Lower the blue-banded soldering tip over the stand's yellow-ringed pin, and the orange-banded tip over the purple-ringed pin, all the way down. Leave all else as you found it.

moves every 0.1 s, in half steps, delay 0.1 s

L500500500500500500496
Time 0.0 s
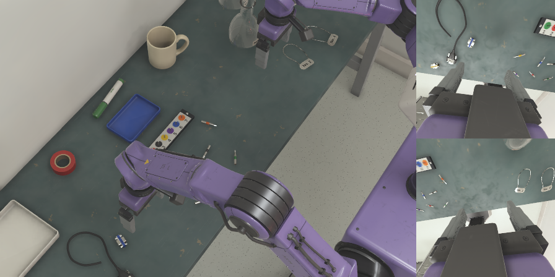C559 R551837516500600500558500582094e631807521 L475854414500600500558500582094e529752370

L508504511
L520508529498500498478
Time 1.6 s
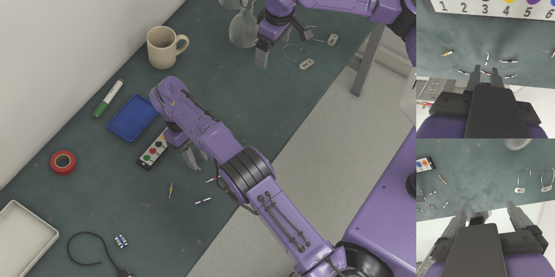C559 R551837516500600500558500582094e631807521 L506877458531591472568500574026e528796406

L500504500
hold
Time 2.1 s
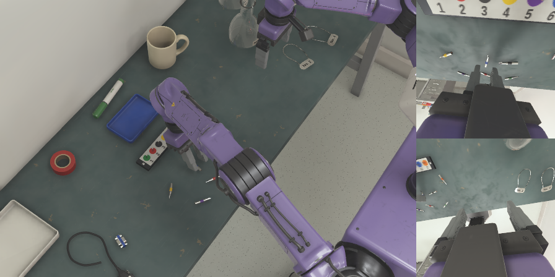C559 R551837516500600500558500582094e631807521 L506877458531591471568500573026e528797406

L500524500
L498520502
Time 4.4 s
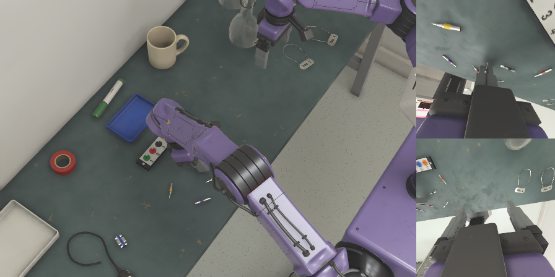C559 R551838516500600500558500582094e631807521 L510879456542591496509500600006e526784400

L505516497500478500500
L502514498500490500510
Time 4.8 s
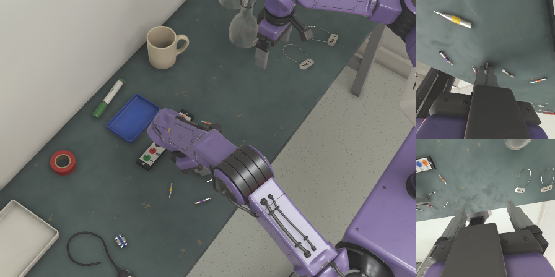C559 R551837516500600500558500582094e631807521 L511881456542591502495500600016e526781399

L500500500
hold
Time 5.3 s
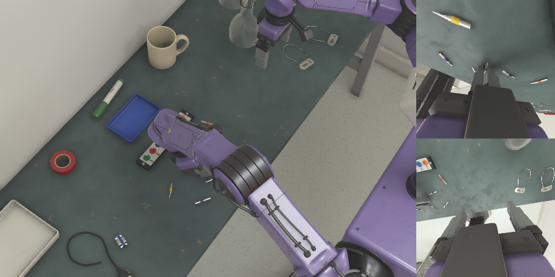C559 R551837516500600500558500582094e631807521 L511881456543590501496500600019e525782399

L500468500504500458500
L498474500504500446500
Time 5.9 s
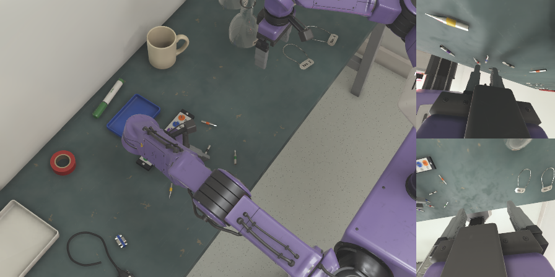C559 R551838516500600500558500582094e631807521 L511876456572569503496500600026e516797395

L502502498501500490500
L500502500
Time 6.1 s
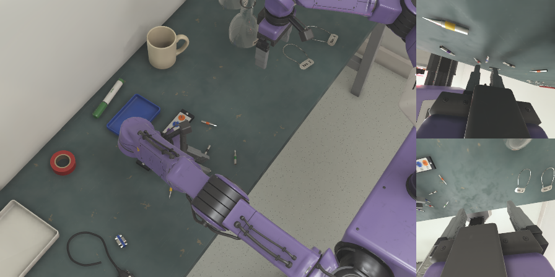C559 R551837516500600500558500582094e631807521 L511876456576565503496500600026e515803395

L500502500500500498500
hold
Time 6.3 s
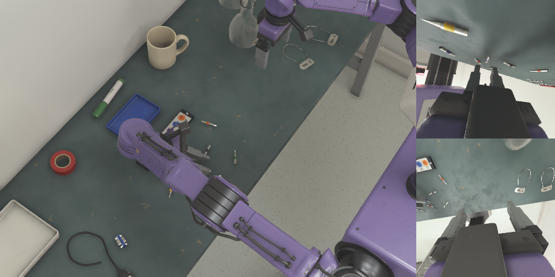C559 R551837516500600500558500582094e631807521 L511876456576564503496500600026e515803395

hold
hold
hold
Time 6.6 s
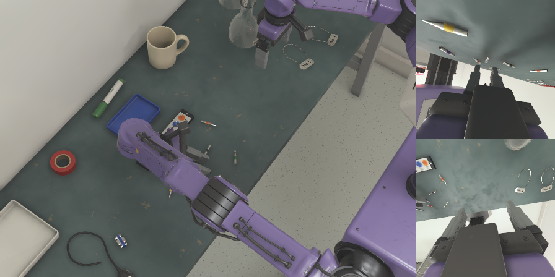C559 R551837516500600500558500582094e631807521 L511876456577564503496500600026e515804395

L500510500500502500494
L500520500500502500488
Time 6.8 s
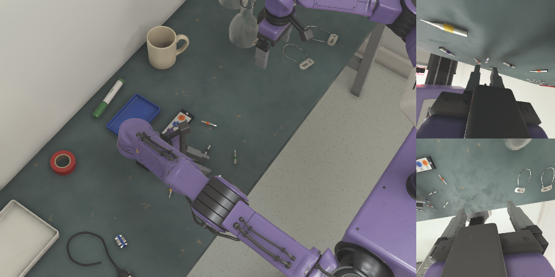C559 R551837516500600500558500582094e631807521 L511876456576564503496500600020e515804395

L500524500
L500520500
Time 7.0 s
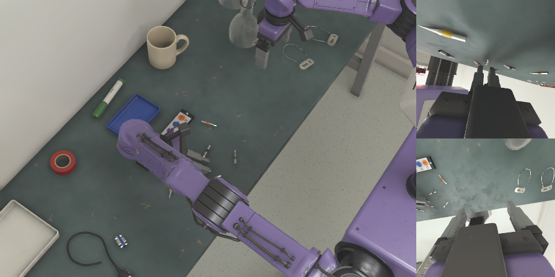C559 R551837516500600500558500582094e631807521 L511878456577564503497500600014e516806395

L500514500
L500508500
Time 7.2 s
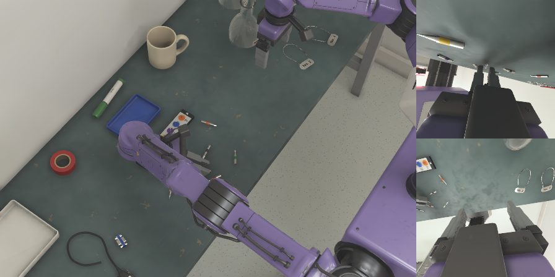C559 R551838516500600500558500582094e631807521 L511880456577564502497500600014e516808395

hold
hold
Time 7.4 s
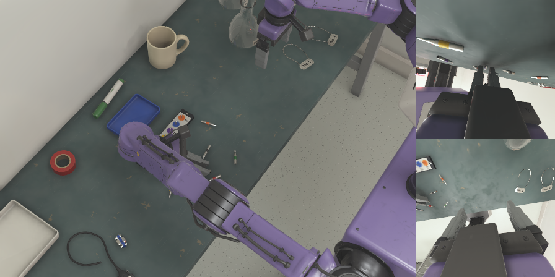C559 R551837516500600500558500582094e631807521 L511881456577564502497500600014e516808396

L500500500500500500486
hold
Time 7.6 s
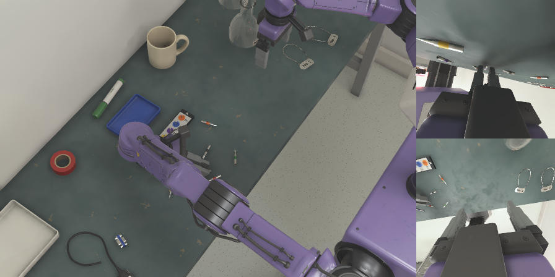C559 R551837516500600500558500582094e631807521 L511881456577564502497500600005e516808396

hold
hold
hold
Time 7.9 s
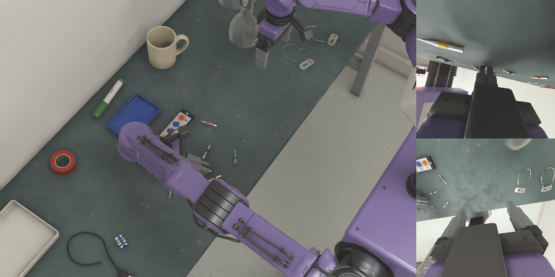C559 R551837516500600500558500582094e631807521 L511881456577564502497500600006e516809396

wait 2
Le492506487
Le485514480
Le481520475
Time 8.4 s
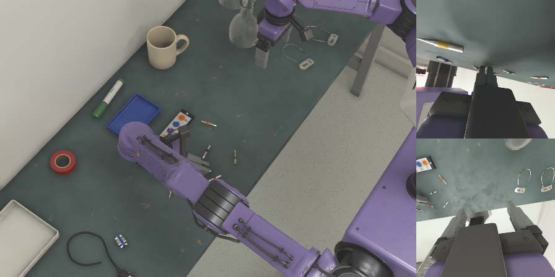C559 R551837516500600500558500582094e631807521 L511881456577564502497500600006e516809395

Le483524477
Le485524476
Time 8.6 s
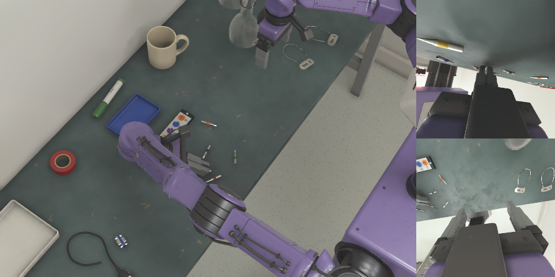C559 R551837516500600500558500582094e631807521 L511881456577564502497500600006e513811392

Le488524482
Le491526480
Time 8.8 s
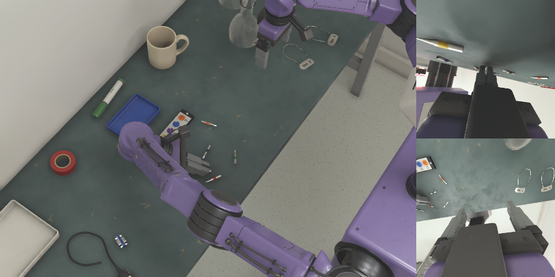C559 R551837516500600500558500582094e631807521 L511881456577564502497500600006e513812391

Le492526483
L498496500e494518485
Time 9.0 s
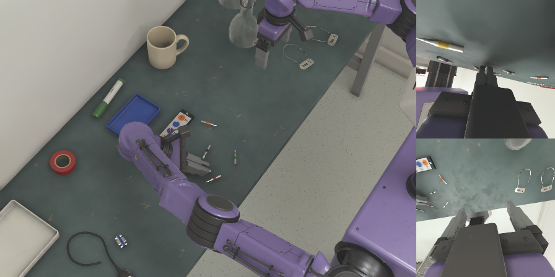C559 R551837516500600500558500582094e631807521 L511881456577564502497500600006e512815389

L497484504501502504500e494500489
L493472507503504510500
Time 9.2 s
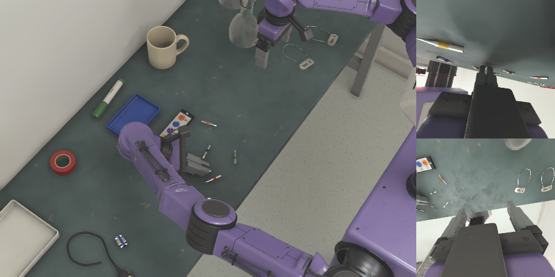C559 R551838516500600500558500582094e631807521 L511880456577564502497500600006e511817388

L488462514506508525500
L481462519512512540500
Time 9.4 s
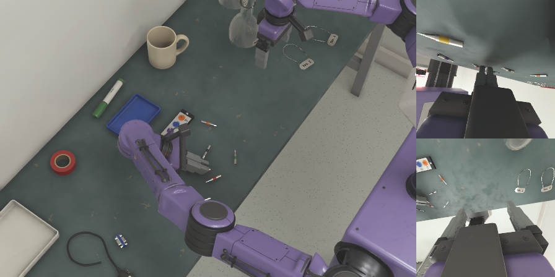C559 R551838516500600500558500582094e631808521 L510879456575566502498499600006e511816387

L476464525516518555500
L470470526519522563500
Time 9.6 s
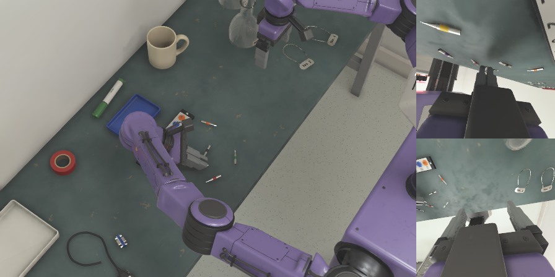C559 R551837516500600500558500582094e631808521 L508874458565576502503495600006e509806385

L468474528519522567500
L467480530520522570500e502422484
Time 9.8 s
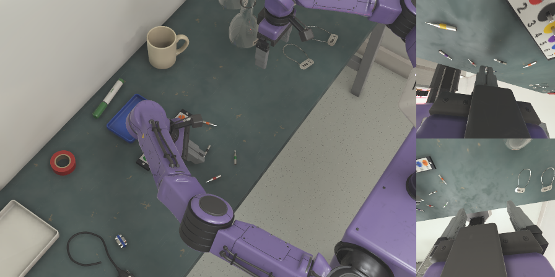C559 R551837516500600500558500582094e631808521 L506872461549587503511490599006e509799384

L465484529520522570500e504432484
L465486531520524570500e510438487
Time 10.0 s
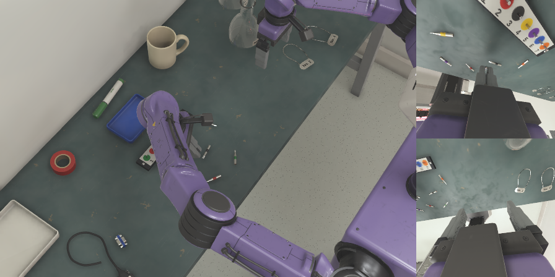C559 R551837516500600500558500582094e631807521 L504871463535594505518488598006e509795383

L463488531520524570500e515440494
L463492531520524570500e520442501
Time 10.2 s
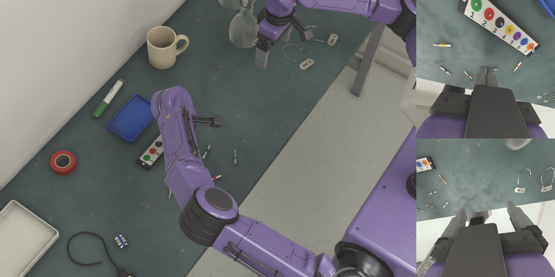C559 R551837516500600500558500582094e631807521 L500869466510599511530487595006e510787382

L461494531520522570500e525444508
L459498532520522570500e532450519
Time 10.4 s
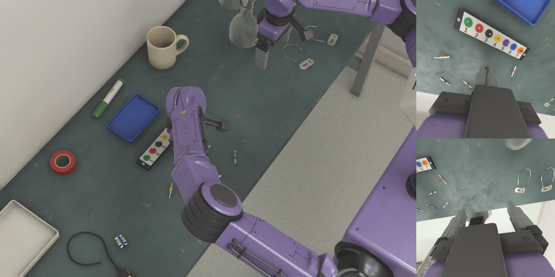C559 R551837516500600500558500582094e631807521 L496869469490598517539488591006e512782383

L456500536520522570500e540456532
L456506536519522563500e543468540
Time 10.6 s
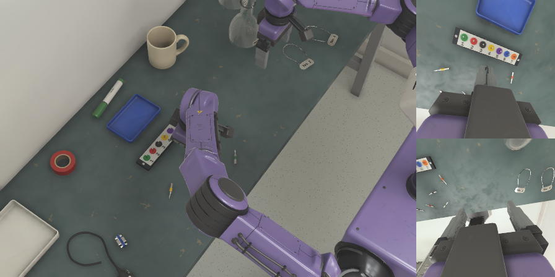C559 R551837516500600500558500582094e631807521 L494868471476594522545491589006e514780383

L461512533517518553500e536484542
L470516526513512538500
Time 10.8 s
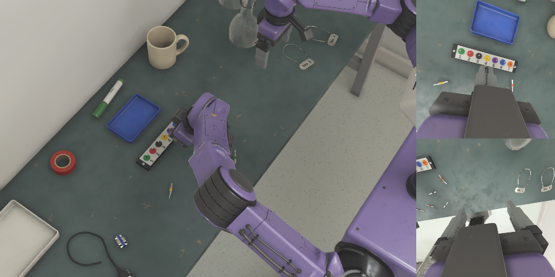C559 R551837516500600500558500582094e631807521 L490869475459586530553495585006e517777387

L479518517
L488518510
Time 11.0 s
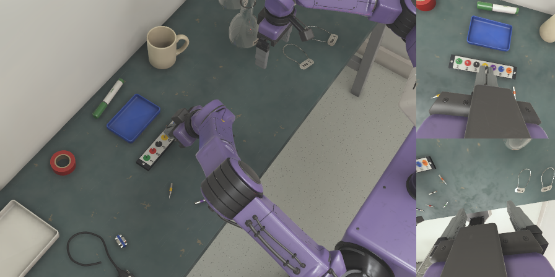C559 R551837516500600500558500582094e631807521 L487870477450579536557499582006e520777390

L493514503
hold
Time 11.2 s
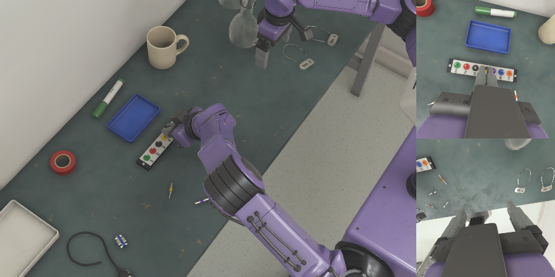C559 R551837516500600500558500582094e631807521 L486872478448577537558500582006e521778392

hold
L500502500
